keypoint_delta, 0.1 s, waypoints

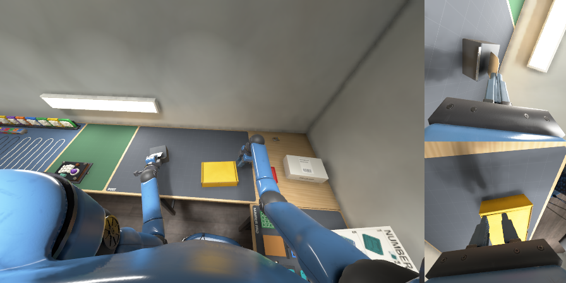R 177 793 462, -26 97 -1, 4 0 -100, 30. L -368 775 491, -22 50 84, -13 -87 48, 0. Base. Camera 925, 0 78 62, 100 0 0

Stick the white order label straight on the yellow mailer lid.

R500500500 L613485472502505498500497503 B500500500
